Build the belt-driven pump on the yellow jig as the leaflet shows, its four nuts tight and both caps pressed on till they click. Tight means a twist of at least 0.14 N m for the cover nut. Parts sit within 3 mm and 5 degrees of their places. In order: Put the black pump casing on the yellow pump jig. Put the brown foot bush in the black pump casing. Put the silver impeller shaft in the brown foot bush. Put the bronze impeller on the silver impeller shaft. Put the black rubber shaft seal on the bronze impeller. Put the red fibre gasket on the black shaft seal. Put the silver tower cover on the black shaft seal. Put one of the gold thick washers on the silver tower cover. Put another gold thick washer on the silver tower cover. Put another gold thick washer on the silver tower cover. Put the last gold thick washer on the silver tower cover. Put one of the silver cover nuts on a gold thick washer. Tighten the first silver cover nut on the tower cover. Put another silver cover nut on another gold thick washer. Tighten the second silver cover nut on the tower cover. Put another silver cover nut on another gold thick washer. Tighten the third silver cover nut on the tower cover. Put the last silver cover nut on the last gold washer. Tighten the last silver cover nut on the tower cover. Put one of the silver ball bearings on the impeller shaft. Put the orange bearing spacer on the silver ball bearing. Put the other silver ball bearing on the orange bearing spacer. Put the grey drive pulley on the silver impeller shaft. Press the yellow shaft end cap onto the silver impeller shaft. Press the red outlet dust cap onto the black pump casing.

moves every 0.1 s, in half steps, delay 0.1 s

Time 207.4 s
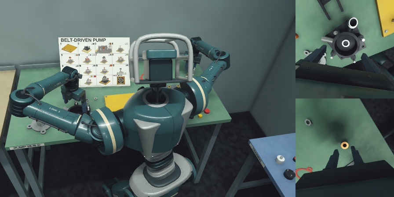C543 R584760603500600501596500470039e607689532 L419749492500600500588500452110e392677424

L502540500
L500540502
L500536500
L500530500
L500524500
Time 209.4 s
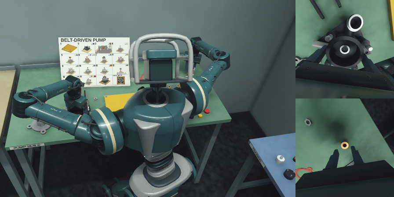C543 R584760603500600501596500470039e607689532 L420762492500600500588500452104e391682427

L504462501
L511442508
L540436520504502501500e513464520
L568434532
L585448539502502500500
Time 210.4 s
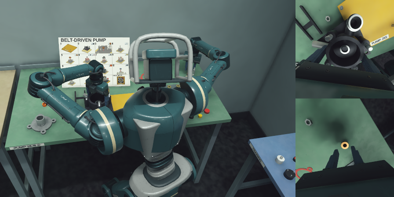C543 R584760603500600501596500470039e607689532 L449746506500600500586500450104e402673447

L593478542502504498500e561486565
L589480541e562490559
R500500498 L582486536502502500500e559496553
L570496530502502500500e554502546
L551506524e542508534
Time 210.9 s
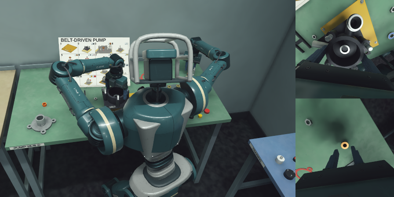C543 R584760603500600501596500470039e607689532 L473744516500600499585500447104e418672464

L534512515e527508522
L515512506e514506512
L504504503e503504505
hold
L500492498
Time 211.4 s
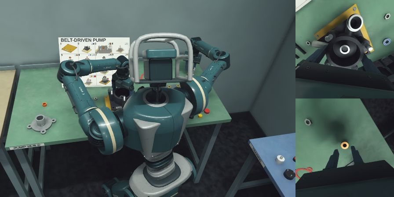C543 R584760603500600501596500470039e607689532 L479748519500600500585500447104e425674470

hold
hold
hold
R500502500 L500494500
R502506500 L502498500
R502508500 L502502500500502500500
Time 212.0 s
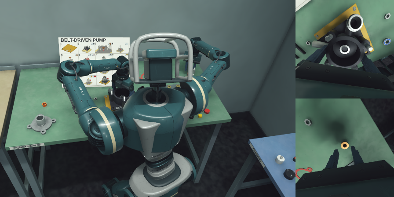C543 R584760603500600501596500470039e607689532 L479748519500600500585500447104e424674470

R502510500 L504502501
R500510502 L504502501
R502510502 L504502501
R502508500 L502502500
R502508500 L502502500
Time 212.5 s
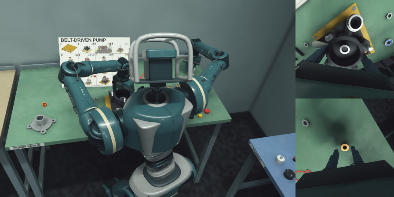C543 R585763604500600501596500470039e606690533 L480751520500600500584500446104e425676471

R500510500 L502500500
R500510500 L502498500
R500510500 L500496500
R502510500 L500498500
R500510500 L500500500
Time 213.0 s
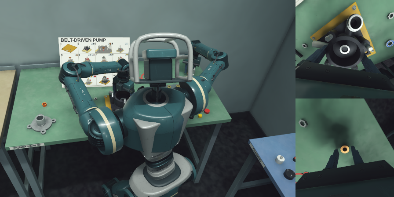C543 R584766604500600501596500470039e605691533 L480753520500600500584500446104e426677472

R500510498 L500502500
R500508498 L502502500
R502506500 L502500500
R502504500500500500478 L500502500
L500502500502500498500
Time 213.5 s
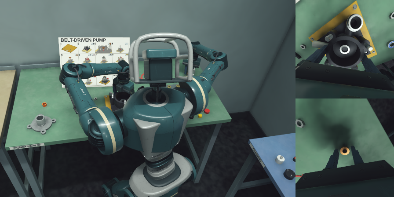C543 R585768604500600501595500470039e605691534 L480756520500600500584500446104e426679472

L500502498
L500500500
L500500500
L500498500
L500504500500500500510
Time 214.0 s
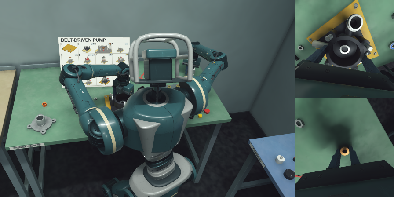C543 R585768604500600500596500470027e604692534 L480759520501600500584500446104e426680472

L502502500
hold
L500504498
hold
hold
R500488500 L498492498
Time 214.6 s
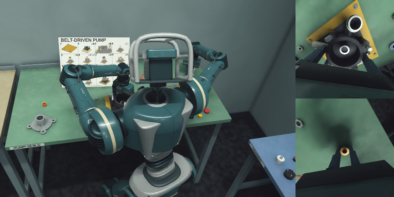C543 R585768604500600500596500470027e604692534 L480759520501600500584500446110e426681473

R496478499500498500500 L500478498
R477472495500490502500 L500460498
R451474487500480502500 L496446497e497466490
R424476467500468500500 L479436493500496500500
R407478446500456500500 L456434484500490500460
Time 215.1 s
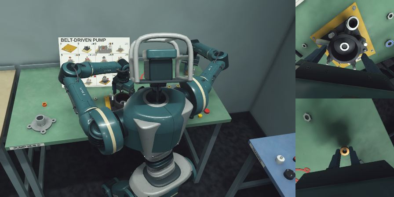C543 R580763602499600500597501478027e605690533 L480751520501600500584500446110e425676471

R398478433500446500500 L423454471500482500460
R399478431498442500500e496484501 L398480461500476500460
R401478431498440500500 L385498457500472500460
R401478429498438500500 L383504457498470500500
R403476428500438500500 L387506458498470500500
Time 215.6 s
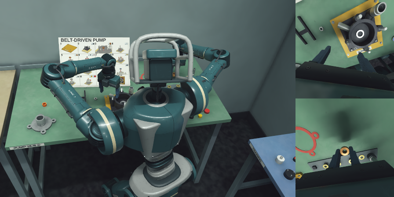C543 R554758585500600500597500526027e606687533 L458742512501600501592500462081e410670456

R404476426500440502500 L387508458500468502500e447504418
R404474426500442502500 L385508457500466502500e455502417
R404472426498446500500 L385508457498466500500e461508418
R406470424498452500500e444470522 L385508457498466500500e467514422
R408468424500460500500e440468522 L385508457500468502500e473516423
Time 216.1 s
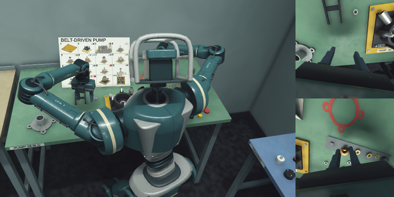C543 R529751565500600501569500573027e597682537 L428744500501600500600499491059e396672434

R408466422500476502500e435470519 L385506457500468502500e478516428
R410466420e429470518 L385508457500468500500e485514435
R412466421e423468513 L387508458500470500500e488516442
R413468419 L387510458500470502500
R411480417 L397516461500474502500
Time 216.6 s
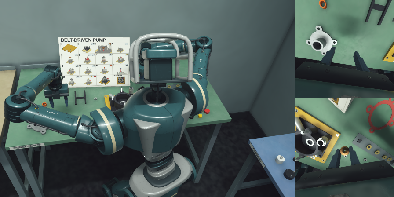C543 R507743546500600500554500584027e579674542 L400746490501600500598499518059e390677415

R409494418 L410520467500480500500
R410518420 L431524474500484500500
R419538428e400504496 L452526483500488502500
R446554452e426514495 L473522492500492502500
R473560478 L488516498
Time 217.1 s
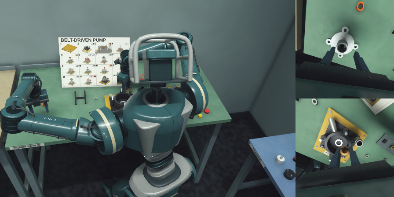C543 R484742524500600500554500584027e552671542 L376751481500600500593500537059e389682408

R491554495
R498540500 L500502500
R502526500500498500500
R500514500
hold
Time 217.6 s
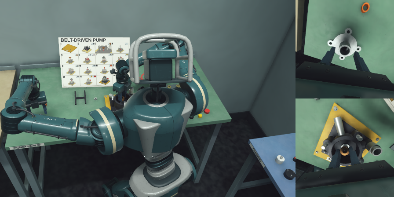C543 R478756519500600500553500585027e546676543 L374754480500600500592500540059e389682408

hold
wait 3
R502502500
R504504499
R507506497
R507508495
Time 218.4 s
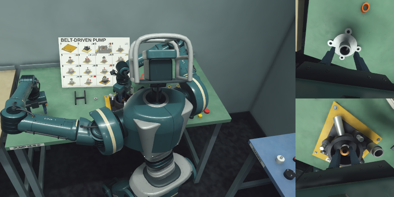C543 R479757519500600500553500585027e546677543 L374754480500600500592500540059e389682408

R505508497
R504506499
R502504498
R502506498
R500508500
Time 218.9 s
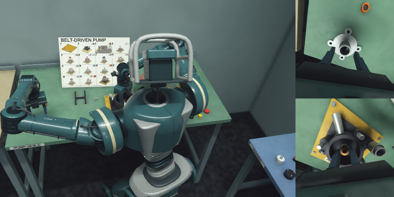C543 R480759519500600500553500585027e546677543 L374754480500600500592500540059e389682408

R500508500
R500508500
R500510500
R500510500
R500506500
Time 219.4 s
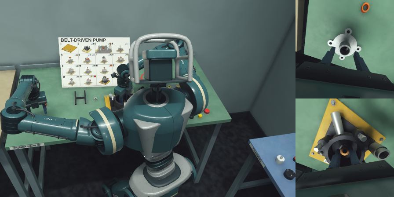C543 R480761519500600500553500585027e546679543 L374754480500600500592500540059e389682408

R500504500500500500510
R500502500500500500507
hold
hold
R500500500
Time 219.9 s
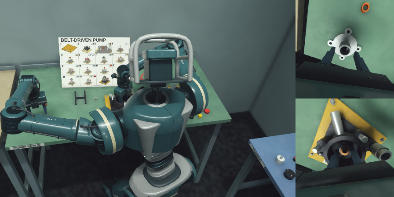C543 R480762519500600500553500585034e546679543 L374754480500600500592500540059e389682408

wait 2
R500490500
R500474500
R504450501
R513430506
R536416519
R560414531500500498492e579456495
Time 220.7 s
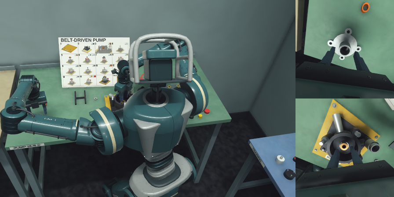C543 R480755519500600500553500585034e549675543 L374754480500600500592500540059e389682408

R583428542e602468494
R598450548500502500500e617486490
R607472554500516500500
R611484556498532498500
R611490558498548498500
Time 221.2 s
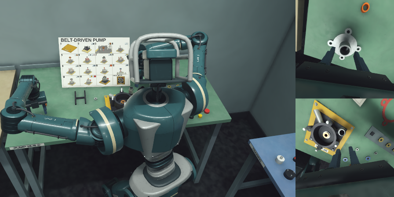C543 R503736531499600500557500582026e577669541 L374754480500600500592500540059e389682408

R613492557500562498500
R613494557500572498500
R611494556500576498500
R607494556500578498500
R605494554500578498500
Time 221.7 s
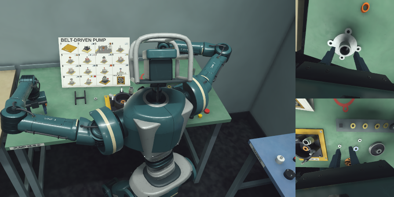C543 R532733546500600500592500539026e606679531 L374754480500600500592500540059e389682408

R605494554500580498500
R607494556500580498500
R611494556500578498500
R609494556500574500500
R602494553500568500500
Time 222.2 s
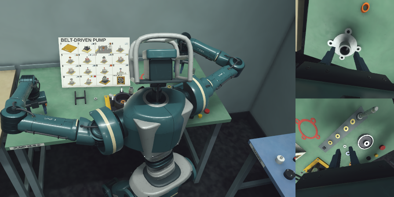C543 R557731559499600500597501476026e622690519 L374754480500600500592500540059e389682408

R590494547500556498500
R574496537501542496500 L500500500
R557498528500532498500
R538498520500520498500
R521498511500510498500
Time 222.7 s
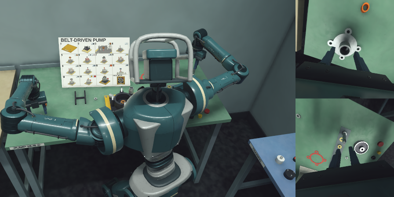C543 R581729571499600500571501430026e626694513 L374754480500600500592500540059e389682408

R507500505
hold
hold
hold
R501506504
R503514507
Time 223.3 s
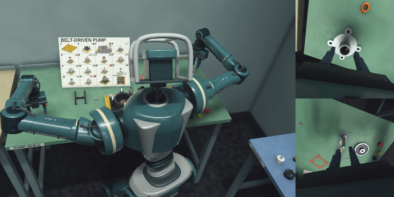C543 R584729573500600500568500427026e626694513 L374754480500600500592500540059e389682408

R505524507500502500500
R503530507
R501536504
R502538502
R500534500
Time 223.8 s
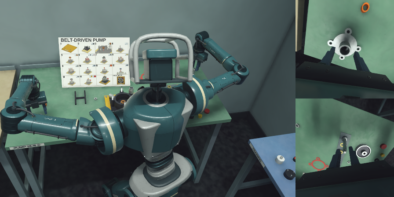C543 R585736574500600500568500426026e626695513 L374754480500600500592500540059e389682408

R500526500502500500500
R500516500
R500510500
hold
hold
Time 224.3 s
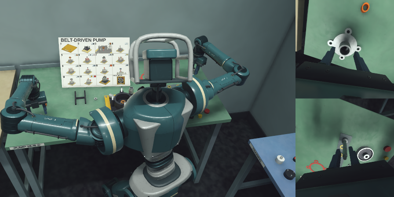C543 R585742575500600501568501426026e627696512 L374754480500600500592500540059e389682408

R500500500500500500474
hold
hold
hold
hold
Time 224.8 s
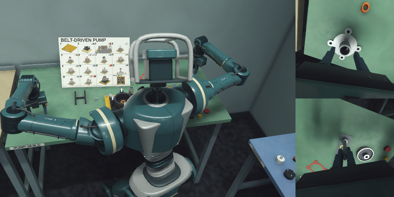C543 R585742575500600501568500426012e627696512 L374754480500600500592500540059e389682408

hold
R500490500
R500476500
R500458500
R493446495500496500500
R461442478500488500500
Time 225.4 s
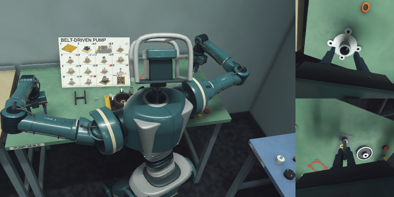C543 R585738575500600501568501426012e626695512 L374754480500600500592500540059e389682408

R425444463500478500500
R404454452500472500500
R397466447500468500500
R395476446500466502500
R393480446498466502500e462460537
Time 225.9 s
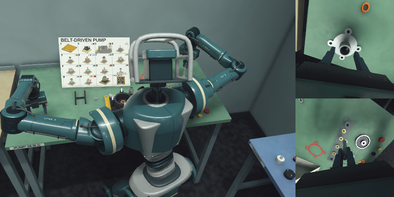C543 R569726566500600501579500439012e622691518 L374754480500600500592500540059e389682408

R391482446498464500500
R393480446500462500500
R393482444500462502500
R393482444500462502500
R391482444500460500500e419450541
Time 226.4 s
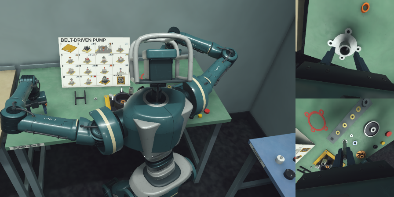C543 R538720550500600501596500471012e609680529 L374754480500600500592500540059e389682408

R391482446500460500500e412448536
R393482446500462502500e405454531
R393482444500462502500e399460526
R391486444500462502500e390466521
R391490444500464502500e389470512
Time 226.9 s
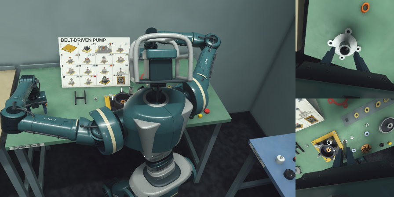C543 R510716535500600501600500507012e585667538 L374754480499600500592500540059e389682408

R393508446498466500500e388482508
R400526449500468500500e392494505
R419548460500472502500e413510504
R443562472500476502500
R470562486500482502500
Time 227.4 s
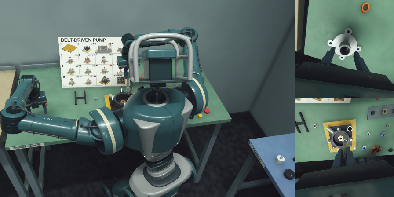C543 R484720521500600501593499537012e557664540 L374754480500600500592500540059e389682408

R486552496500488500500
R494534499500494500500
R498518500500496500500
R500506500
hold
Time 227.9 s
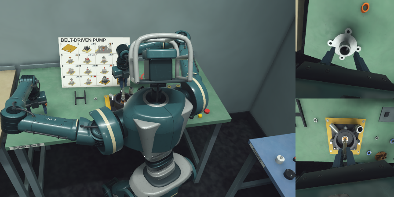C543 R479732519500600500589500546012e551669542 L374754480500600500592500540059e389682408

hold
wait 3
R500500502
R499502504
hold
R502502502
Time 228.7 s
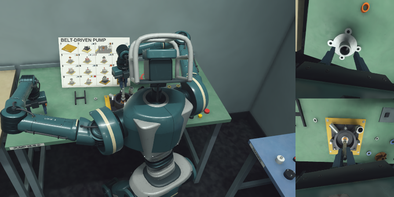C543 R479732519500600500588500547012e551669542 L374754480500600500592500540059e389682408

R500506500
R500508500
R500510500
R500510500
R500510500
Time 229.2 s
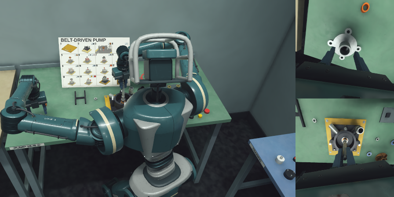C543 R479734519500600500588500547012e551670542 L374754480500600500592500540059e389682408

R500510500
R500510498
R500508498
R500508500
R500506500500500500510
